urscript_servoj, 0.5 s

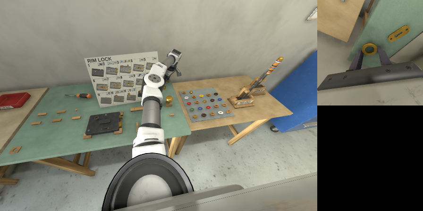R joints 2 93 103 36 92 83 96, 947 -200 15, 19 17 -97, -71 71 -1, 43. Torso joints 610. Base. Head -10 50. Camera 246 -13 548, 63 -11 -77, -17 -99 0
servoj([0.0396, 1.6302, 1.8003, 0.6260, 1.6030, 1.4441, 1.6777])
rq_move(155)
set_torso([0.610])
set_base([0.000, 0.000, 0.0000])
set_head([-0.1728, 0.8711])

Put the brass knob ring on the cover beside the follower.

servoj([-0.1266, 1.7738, 1.7524, 1.0504, 1.5596, 1.5380, 1.4449])
rq_move(178)
set_base([0.000, 0.000, 0.0001])
set_head([-0.1741, 0.8708])
